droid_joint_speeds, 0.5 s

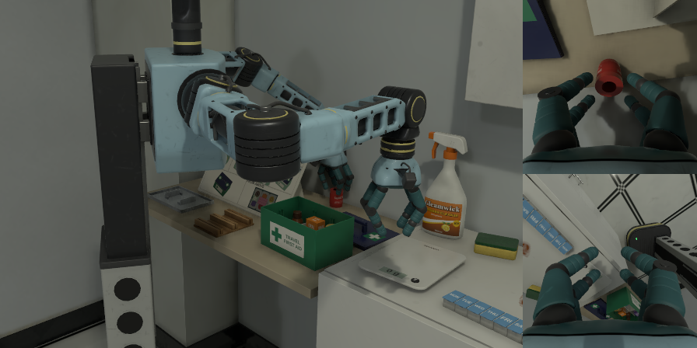R joints 73 89 -70 122 -89 93 43, 375 -370 252, 0 0 -100, -99 17 0, 29, tips 19 -23 131, 19 23 131, -19 23 131, -19 -23 131. L joints 90 51 -123 77 -91 51 139, 547 369 65, 16 6 -98, -34 94 0, 44, tips 18 30 131, 19 -30 131, -19 -30 131, -19 30 131. Torso joints 770. Base. Camera -83 -1276 669, 22 93 -31, 97 -23 0

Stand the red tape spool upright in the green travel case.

[0.00, 0.00, 0.00, 0.00, 0.00, 0.00, 0.00, 0.74, 0.000, 0.000, 0.000, 0.000, 0.000, 0.000, 0.000, 0.000, 0.000, 0.000, 0.000, 0.000, -0.03, -0.01, 0.00, -0.03, 0.00, -0.02, -0.01, 0.60, 0.000, 0.000, 0.000, 0.000, 0.000, 0.000, 0.000, 0.000, 0.000, 0.000, 0.000, 0.000, 0.000, 0.000, 0.000, 0.000]
